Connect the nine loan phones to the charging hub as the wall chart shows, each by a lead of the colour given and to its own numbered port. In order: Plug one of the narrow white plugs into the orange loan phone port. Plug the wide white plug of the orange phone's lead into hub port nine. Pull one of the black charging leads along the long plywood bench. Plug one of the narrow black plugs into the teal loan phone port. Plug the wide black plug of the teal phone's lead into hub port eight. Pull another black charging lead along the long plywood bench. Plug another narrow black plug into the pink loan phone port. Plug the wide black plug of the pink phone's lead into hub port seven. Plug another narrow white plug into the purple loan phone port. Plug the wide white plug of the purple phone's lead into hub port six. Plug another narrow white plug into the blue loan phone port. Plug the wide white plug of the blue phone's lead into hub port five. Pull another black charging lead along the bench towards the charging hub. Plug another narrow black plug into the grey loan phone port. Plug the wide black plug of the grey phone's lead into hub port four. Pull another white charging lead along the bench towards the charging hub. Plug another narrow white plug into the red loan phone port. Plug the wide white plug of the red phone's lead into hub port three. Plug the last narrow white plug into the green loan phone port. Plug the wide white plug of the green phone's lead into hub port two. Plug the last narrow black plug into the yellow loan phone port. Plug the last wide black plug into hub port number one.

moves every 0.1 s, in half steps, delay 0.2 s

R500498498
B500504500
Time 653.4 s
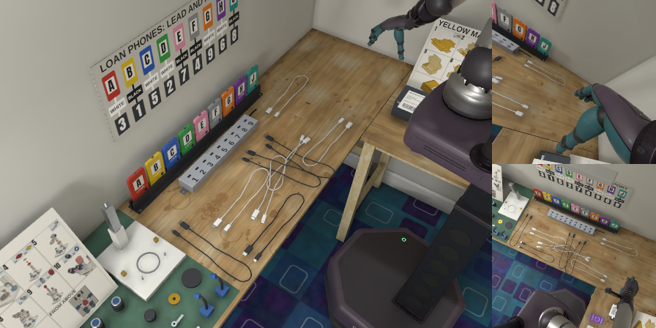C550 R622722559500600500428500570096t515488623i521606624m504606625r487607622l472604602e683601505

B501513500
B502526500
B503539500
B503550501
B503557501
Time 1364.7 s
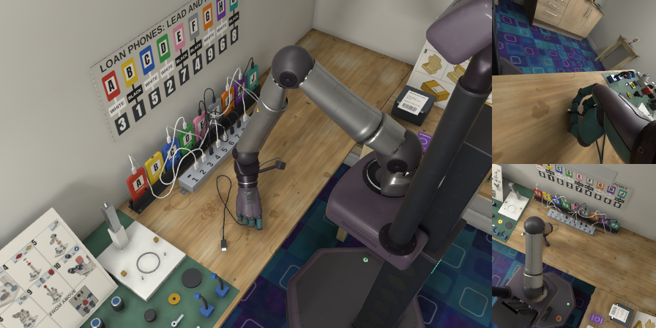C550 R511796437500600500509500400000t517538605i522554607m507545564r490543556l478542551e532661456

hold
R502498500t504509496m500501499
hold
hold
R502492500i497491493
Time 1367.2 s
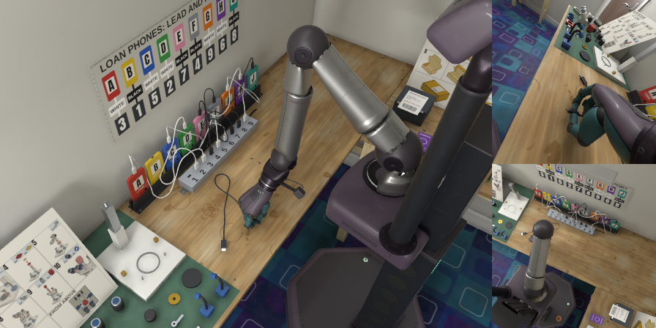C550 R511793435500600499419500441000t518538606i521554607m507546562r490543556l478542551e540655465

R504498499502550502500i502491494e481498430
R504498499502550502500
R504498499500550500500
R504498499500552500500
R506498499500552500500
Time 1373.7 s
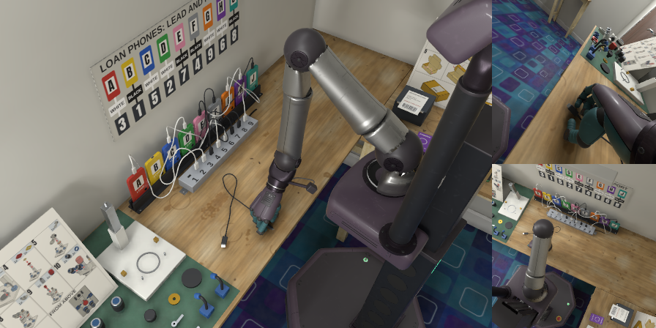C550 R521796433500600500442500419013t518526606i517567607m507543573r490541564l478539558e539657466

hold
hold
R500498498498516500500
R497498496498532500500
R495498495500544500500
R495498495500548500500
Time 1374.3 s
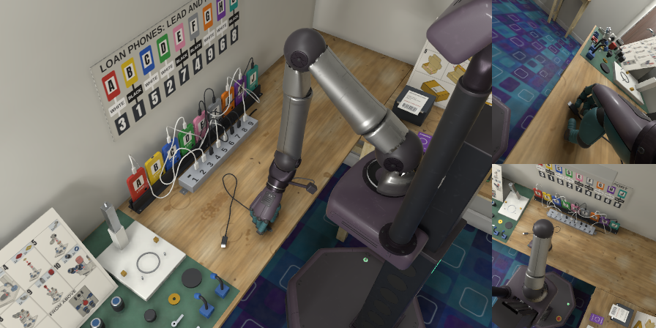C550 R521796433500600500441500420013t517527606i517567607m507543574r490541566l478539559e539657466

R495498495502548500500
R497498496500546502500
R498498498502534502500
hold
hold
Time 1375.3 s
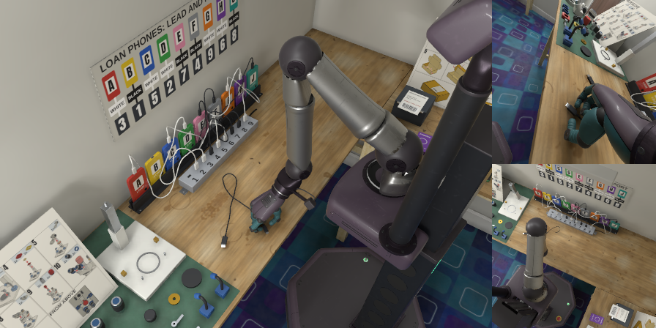C550 R519796432500600500414500450013t517527606i517567607m507543574r490541566l478539559e536657459

R497500496500526500500t500504499i500496499m500500498r500500498l501500499
R497500496500536500500t500501500i500499500m500501500r500499500l501500500
R497500496500538502500t500504499i500496499m500500499r500500499l500500499
R498504498500528502500t500499501i500501501m500500501r500500501l500500501
R500506500
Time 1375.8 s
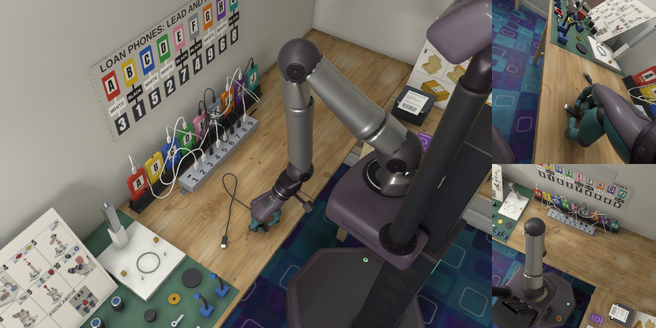C550 R519796432500600500409500459009t518529606i518565607m507543573r490540565l479539559e535657456

R502506500500506500500
Rt500499500
hold
hold
Rt500505500i500496500
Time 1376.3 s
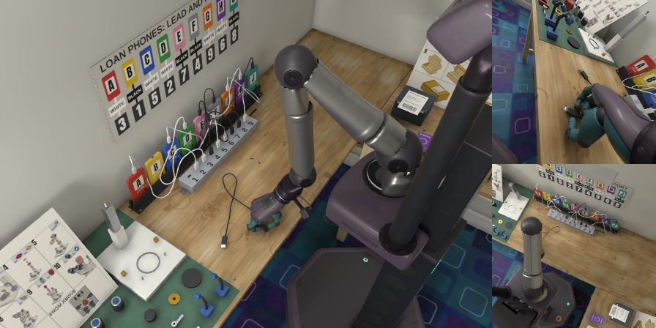C550 R518797432500600500404500471010t517529606i518565607m507543574r490540566l479539560e533659452

hold
Ri500496500
Ri500496501
Ri500496501
Rt500497500i500496500
Rt500496500i501495500
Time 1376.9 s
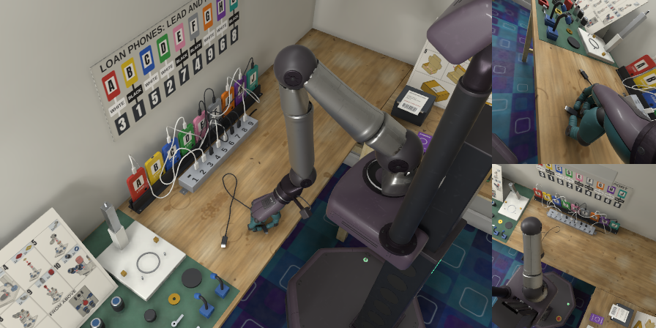C550 R518797432500600500404500471003t517534606i518561607m507543574r490540566l479539560e533659452

hold
Ri500496500
Ri500496500
Rt500501500i500500501
Rt500504499i500498499m500500499r500500499l500500499
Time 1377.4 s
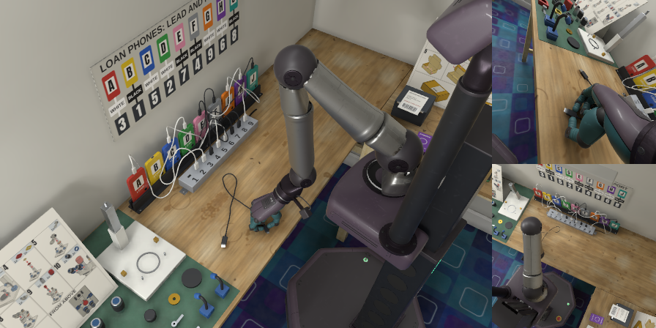C550 R518797432500600500404500471004t517530606i519556607m507543574r490540566l479539560e533659452

Rt501507497i501496497m500500497r500500497l500500497
Rt501508496i501494496
R502498502t500506497m500500497r500500497l501501497
R502494502t500506498i502492497m500500497r500500497l501501498
R502486500i502492496m500500497l501501498
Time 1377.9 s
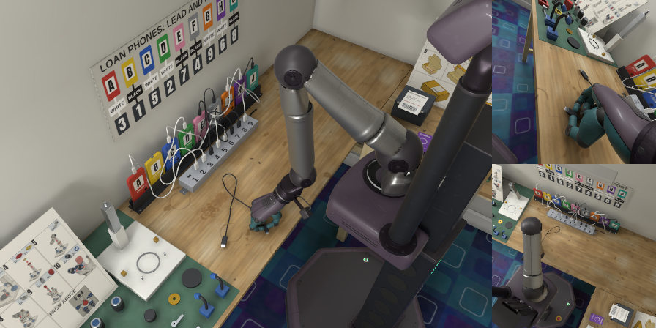C550 R518797432500600500404500471001t518533606i519556607m507543571r490540564l479539557e533659452

R502476500i502491495m500500497r500500497l500500498
R502466500
R502458500t500505497m500500497r500501497l500500498
R502462500
R502474500
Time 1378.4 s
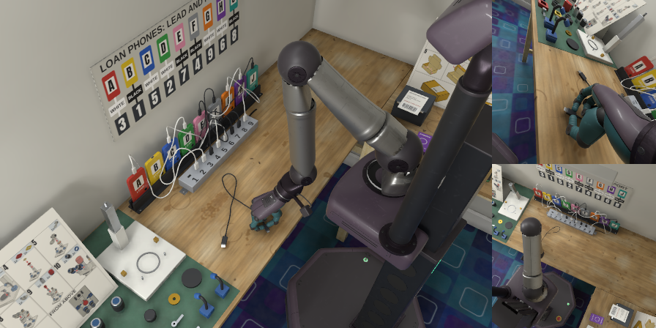C550 R518794432500600500404500471001t518534606i521556608m507543567r490540560l479540554e535655452

Rm500501498r500501498l500501498
hold
hold
Rm500501499r499501499
R502502500
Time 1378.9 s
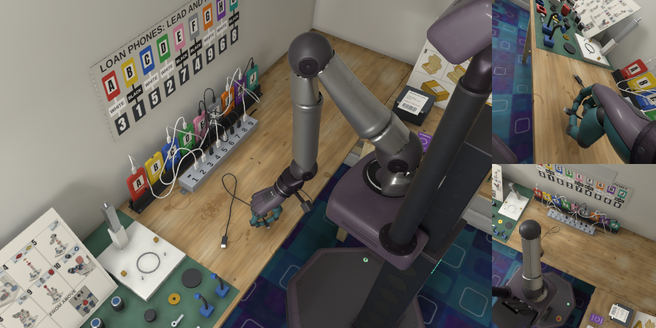C550 R518789432500600500404500471001t518534606i521556608m507544564r490542557l478541551e540650452

R502512500501500496500
R502524500502500491500
R502532500
R504534499503500495500
R502530500
R502522500
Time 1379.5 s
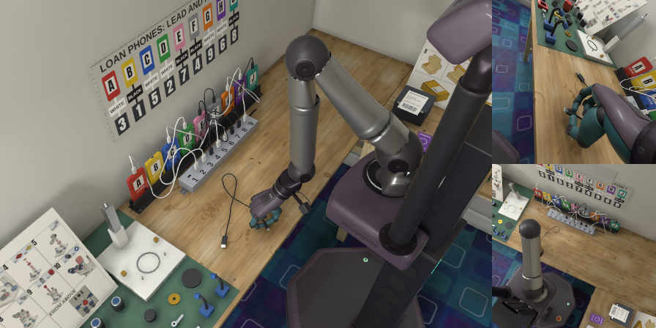C550 R518792432503600501404503471001t518534606i521556608m507545563r490543556l478541551e538652451

hold
hold
R502500502
hold
hold
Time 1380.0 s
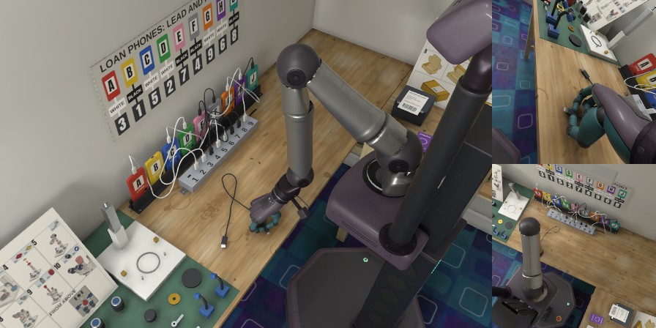C550 R518797432504600501404504471001t518534606i521556608m507545563r490543556l478541551e534657451

Rt501502499i500495497
R502502500t500499500i500499500
R502504500t500498500i500502500
Rt500496501i500504500
R502504500t499494501i499510500m500499503r500499502l500499501
Rt499494501i498511501m500499506r501497503l501497503
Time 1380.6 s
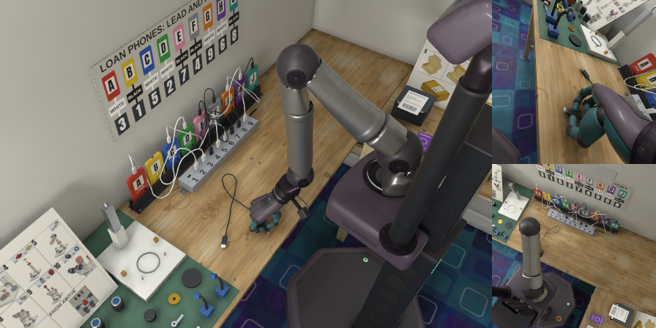C550 R518797432504600502404504471003t518532607i521556608m507545563r490543556l478541551e534657451

Rt499494500i497510501r500498506l501498505
Ri497507501m500500506r500499504
Rt500500499i497504501m499499506r500500507l500500506
Rt500505499i499498501r500500504l500500504
Rt501508498i501494500m500500499r500501500l500501500
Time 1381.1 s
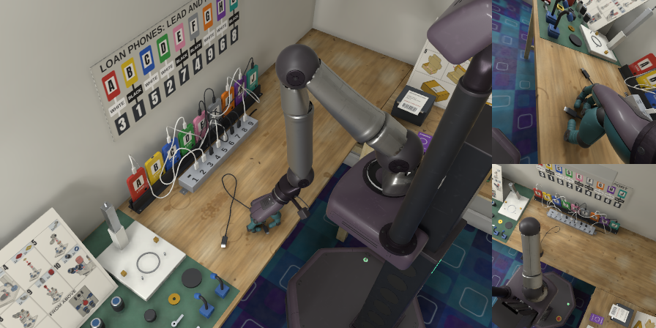C550 R518797432504600501404504471015t517525607i518566606m507544569r490540561l479539555e533657451

Rt501509497i501492498m500500497r500500497l501500497
Ri501494498m500500497r500500497l501501497
Rt500504499i500496499m500500497r500500497l501501498
Rt500503500i500497500m500500497r500500497l500500498
Rt500503500i500496500m500500497l500500498
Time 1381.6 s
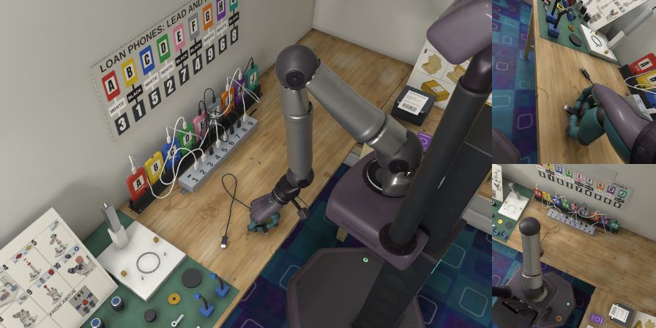C550 R518797432504600501404504471002t518534604i519560605m506543570r490540562l479539556e533658451

R504498501t500504499i500495499m500500497r500501497l500500498
R504494501t500505499i501494499m500500497r500501497l500501498
R504486501t500506498m500500497l500501498
R502476500i501493498m500501498r500501498
R502466500t500507497i501493497l500501499
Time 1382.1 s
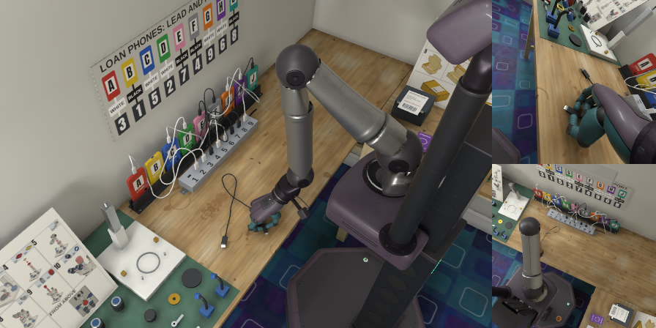C550 R518797432504600502404504471001t518535605i518559606m506543565r490541558l479540553e534657451

R502460500t501507497m500501499r499501499l500501499
R502462500i502492496m500501499r499502499
hold
hold
hold
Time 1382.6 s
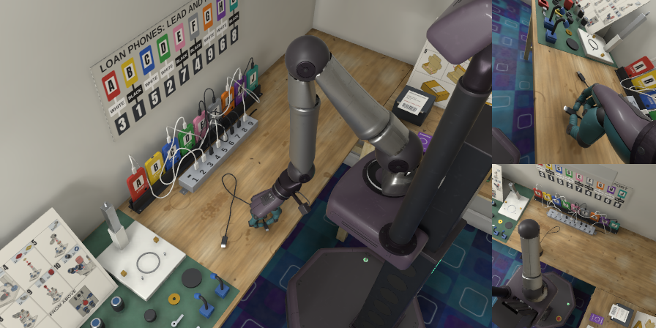C550 R518791432504600502404504471001t518535606i519558607m506545563r490542556l478542551e539651450

hold
R489472506507494507500t501510495i501491495
R472448514515486513500t502515491i502486491m500500501r500500501
R447426522527474523500t502518490i502484489
R426420530535464532500t502519489i503483489
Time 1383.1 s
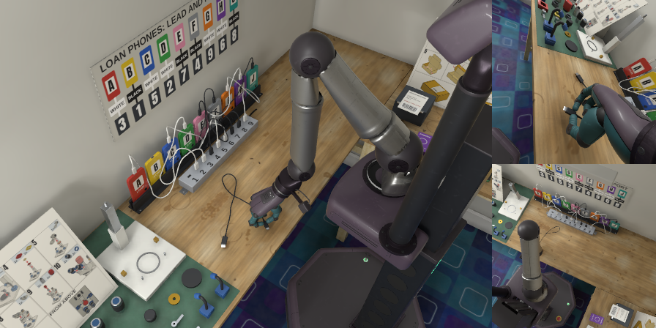C550 R518789432504600502405504470001t518535606i520558608m506545563r490543556l478542551e541649450

R409422538540460537500r500500499
R400426544540460541500m500500499
R395430547540462541500
R393432549540464541500
R391436549540466541500
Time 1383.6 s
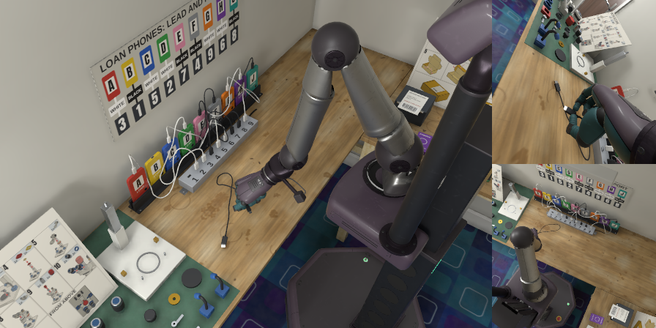C550 R502774439480595523414494449001t518535606i518558608m506545563r490543556l478542551e552639444

R389440550542470539500
R389444550542472537500
R387446550544474536500
R386448552547478534500e466524480
R384450553549482533500
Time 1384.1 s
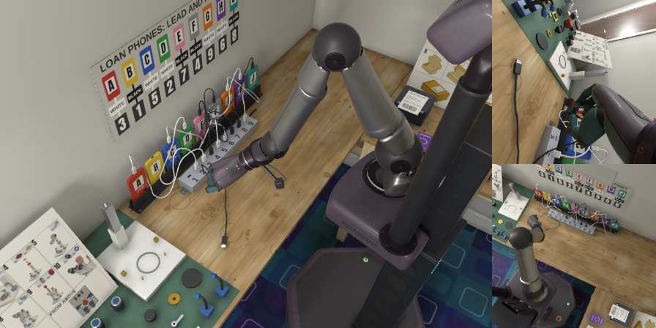C550 R478761450449576539431491428001t518535606i518558608m506545562r490543556l478542551e551639442

R384456553553488531500
R382460553554494528500
R384470555556496524500
R386478552555496520500
R400494550547496513500
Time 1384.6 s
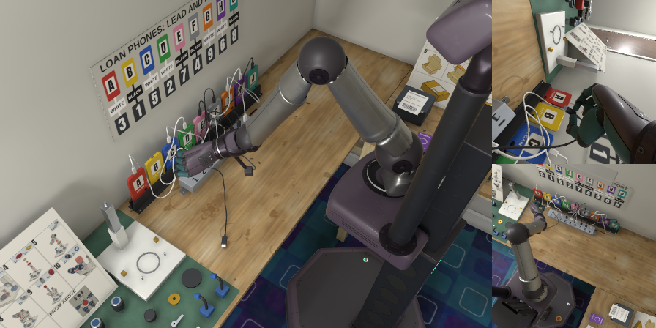C550 R453750461429546553441504419001t518536606i518558608m506545562r490543556l478542551e543645438

R413506543536496507500
R435520535523498502500
R456526525512498500500
R477522517
R491512508
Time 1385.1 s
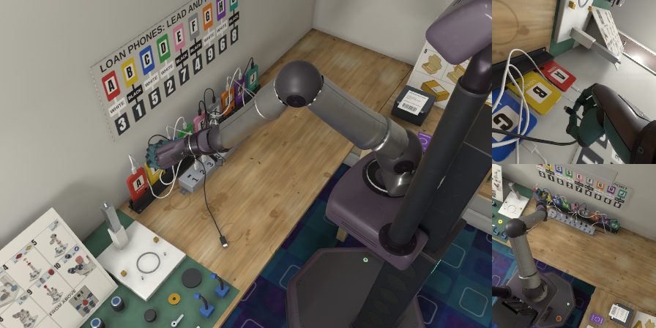C550 R432748471424522562442523422001t518536606i518558608m506545562r490543556l478542551e532657434

hold
hold
hold
R502500500506498499500
R502504498512498498500t502518489i504482487
R502508498512498498500
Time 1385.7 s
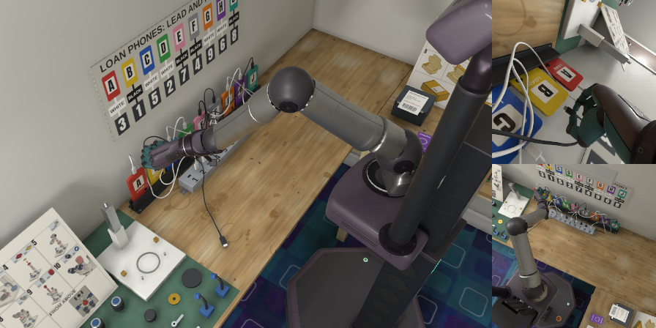C550 R429751473424521562443525422001t518536606i518558608m506545562r490543556l478542551e529660435

R502510498
R502510500
R502510502
hold
hold
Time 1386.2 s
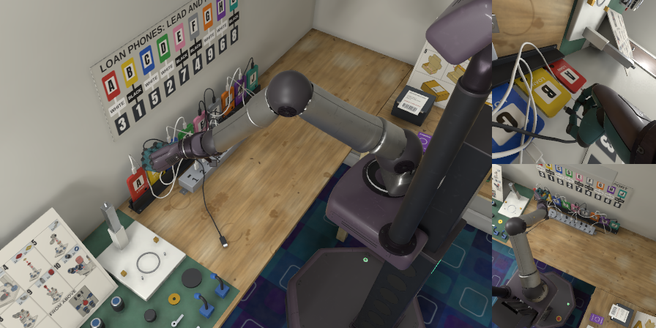C550 R429753473424518562444530423001t518535606i519558608m506545562r490543556l478542551e528662433

R504504501
hold
hold
R508502500501494516500
R512502500502490530500
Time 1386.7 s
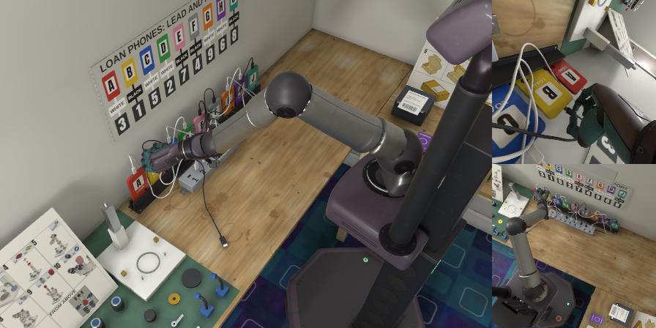C550 R429754473424518562444530423001t517536606i519558608m506545562r490543556l478542551e528663433

R515504501496490542500
R515504503490496543500
R513504506479500541500
R512506508472500536500
R512506508470492532500
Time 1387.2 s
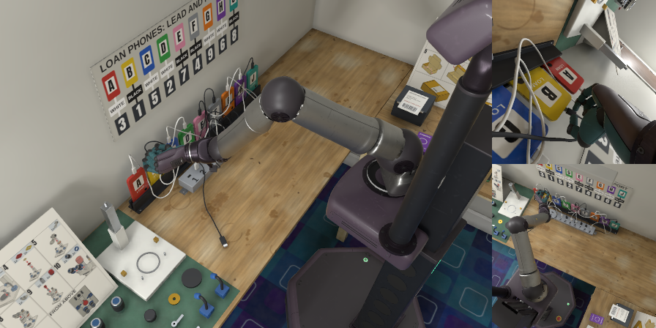C550 R430753472419505558443518420001t517536606i519558608m506545562r490543556l478542551e525668435

R512508508468484526500
R512508508472478522500
R509510506477478517500
R507510505488488510500
R504510499499502504500
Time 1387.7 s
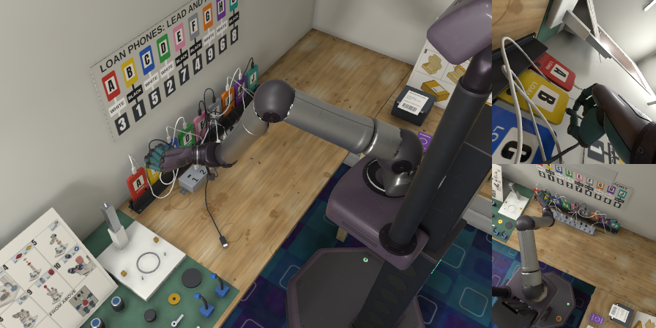C550 R431753474415498553447490416001t516536606i519558608m506545562r490543556l478542551e521676443

R503512495512516498500t506518490
R503512493517522493500
R503510495513512491500
R504510497505498493500
R504510501501492496500
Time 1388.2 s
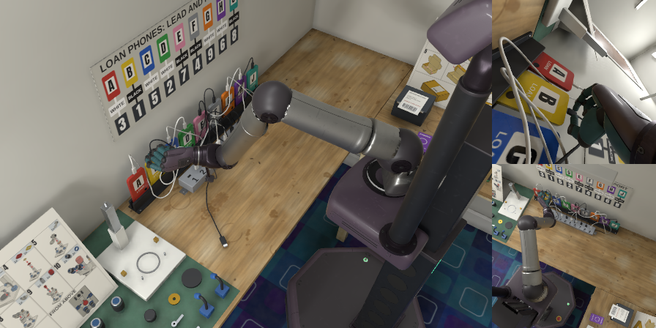C550 R431753474416495554447487416001t516536606i519558608m506545562r490543556l478542551e520678444

R504510501500492498500
hold
hold
hold
R504504499t505514493i503486491
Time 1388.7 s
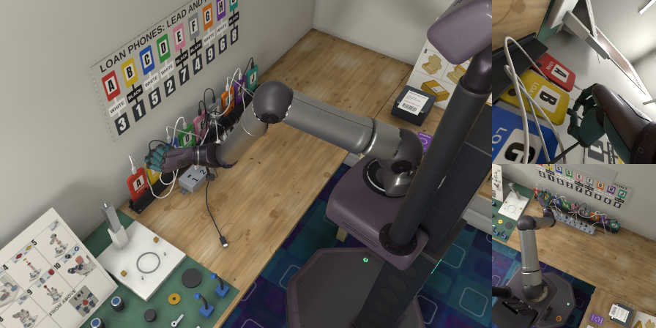C550 R431754474415495553448491415001t516536607i519558608m506545562r490543556l478542551e521677444

R502498500500500500500t502505498i501495497
Rt500499500i500501500
R500496500500500498500t500496501i500503500
R498488502493502485500t500494501i500505500
R495478505488506470500
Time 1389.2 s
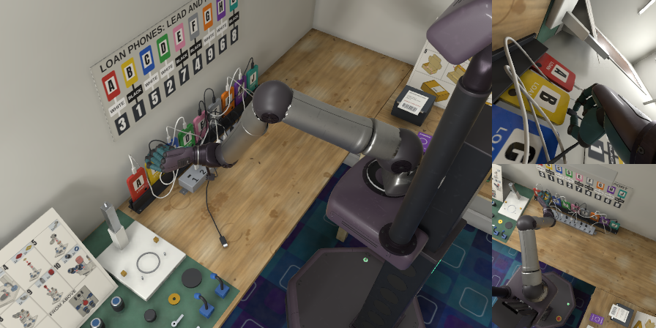C550 R431754474415496552448491415001t516535607i518558608m506545562r490543556l478542551e521677444

R495472507482508457500t501498499i500504500m500499503r500499502l500499501
R498474509481508453500i499502500m500499506r500497503l501497503
R500482508485508464500t501500499r500498506l500499504
Rt501500500m500500506r500499504l500499503
R502496502497502493500m500500506l500501504
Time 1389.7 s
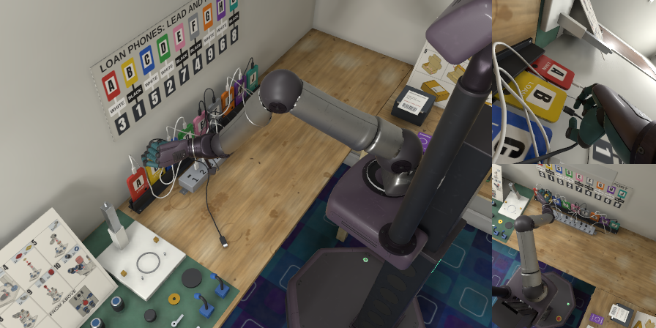C550 R430751474418517555444495417009t516530607i518564608m506544565r490542557l478541552e526666442

Rr500500502l501499504
Rr500500502l501499504
Rm500500501r500500502
R504498499498500502500t501505500i501495500m500500501r500500503
R506496501494500503500
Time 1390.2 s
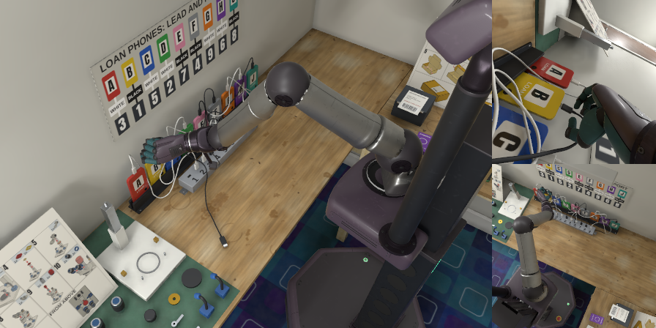C550 R430751475421526555442497419009t517530607i517565608m506544573r490540563l479539559e528663442

R506496501493500505500t500504500i501494500
R506496501491500506500i500494500
R504498499491500508500i500495500
R504500499489500508500t500497500i501494500
R504500499489500508500t500496500i501494499
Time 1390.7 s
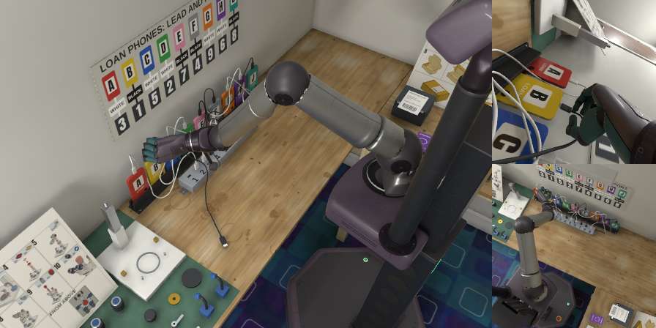C550 R430750475420526554442492419000t518535607i518557608m506544574r490540566l479539559e528663443

R504500497489500508500i501494499
R504500497i501495498
R504504499494500503500t500502499i500499499
R504508501t500505498i500497498m500500498r500500498l500501498
R505510503t500506498m500500497r500500497l501500497
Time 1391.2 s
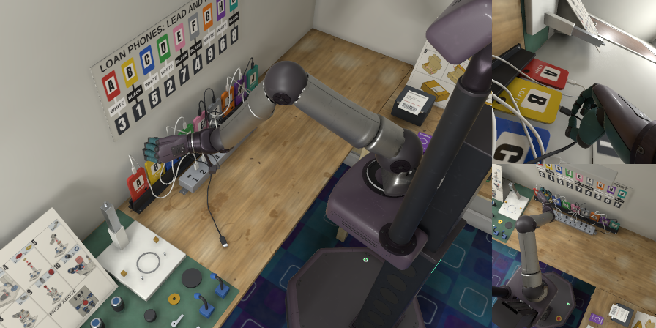C550 R430750475419525553443484420000t517531607i520550608m506544574r490540566l479539559e527664445

R504512501i501496498m500500497l501500497
R502516498t501505498i501495497m500500497r500500497l501501497
R501518496t501506498i501494497m500500497r500500497l501500498
R504520497i501493496m500500497l500500498
R506520499m500500497r500500497l500500498
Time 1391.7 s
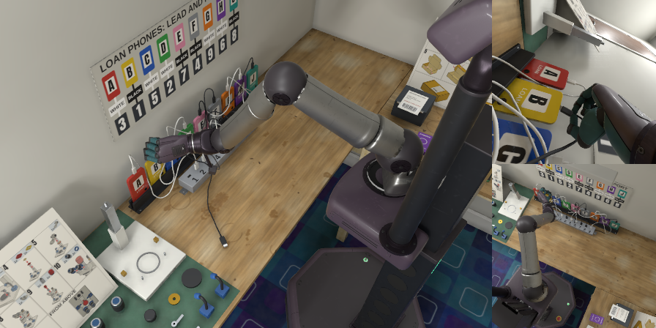C550 R430751475419525552443482420000t517536605i519550607m506544570r490540562l479540556e527665446

Rm500500497l500500498
R504510499m500500497r500501497l500501498
R504502499m500500497l500501498
R504498499
Rm500501498r500501499l500501499
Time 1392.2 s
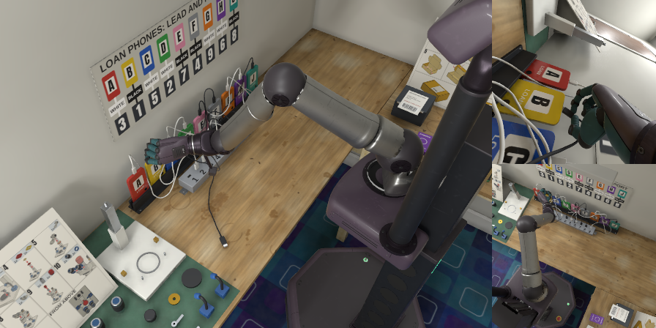C550 R430752475419526552443482420000t514536605i522550608m506544565r490541558l479540552e526666446

hold
Rr499501499
Rr499501499
hold
Rr500501500
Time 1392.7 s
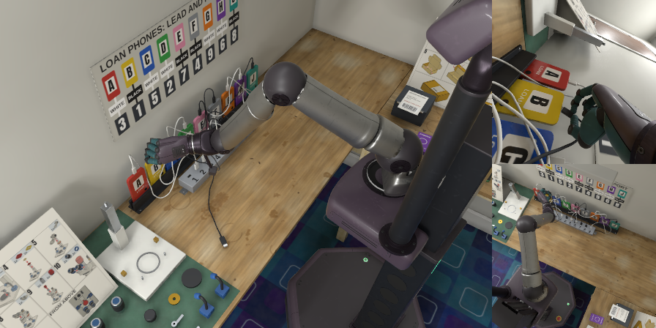C550 R430752475419526552443482420000t515536606i522550608m506545563r490542556l478541551e527665446

R504500499t502504498i498497497m500499502r500500502l500500501
Rt502499500i497505499m500500506r500498506l501499503
Rt502497501i497511500m500499510l501498507
Rt502496501i498512501m500499509r500499507
Rt502496501i498508501
Ri499503500r500500502l500500502
